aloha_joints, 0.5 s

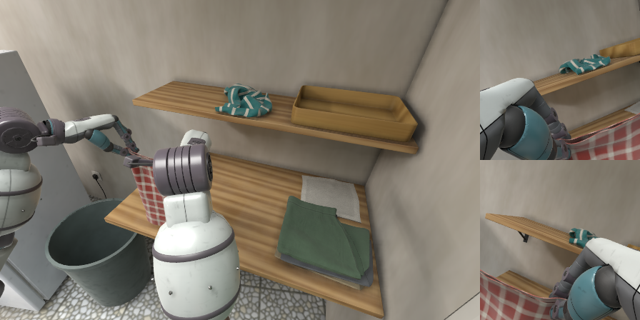R joints 46 16 -9 130 25 -86 25, 684 -107 1133, 37 33 -87, 91 8 41, 0, tips 21 47 154, 31 65 156, 6 64 156. L joints 45 15 -8 131 25 -85 24, 684 103 1134, 38 -36 -85, -90 7 -43, 0, tips 23 -47 155, 31 -64 155, 6 -61 154. Torso joints 501. Base. Camera 246 -393 1504, 78 26 -57, 33 -94 2
[0.782, 0.256, -0.147, 2.278, 0.431, -1.478, 0.427, 0.00, 0.023, -0.047, 0.155, 0.031, -0.064, 0.155, 0.006, -0.061, 0.154, 0.800, 0.276, -0.161, 2.274, 0.431, -1.504, 0.433, 0.00, 0.021, 0.047, 0.154, 0.031, 0.065, 0.156, 0.006, 0.064, 0.156, 0.501, 0.000, 0.000, 0.000]

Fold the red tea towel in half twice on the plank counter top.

[0.740, 0.268, -0.135, 2.396, 0.455, -1.600, 0.484, 0.00, 0.024, -0.072, 0.146, 0.029, -0.049, 0.150, 0.006, -0.056, 0.151, 0.759, 0.288, -0.148, 2.394, 0.459, -1.626, 0.489, 0.00, 0.023, 0.071, 0.147, 0.029, 0.048, 0.150, 0.006, 0.056, 0.152, 0.501, 0.000, 0.000, 0.000]
